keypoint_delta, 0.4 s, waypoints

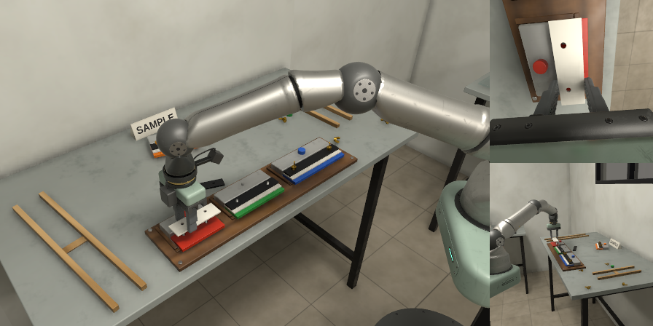R -133 694 692, 0 100 0, 65 0 -76, 37. Camera 768, 0 61 79, 100 0 0

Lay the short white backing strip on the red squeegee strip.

R500504500506501492493501508
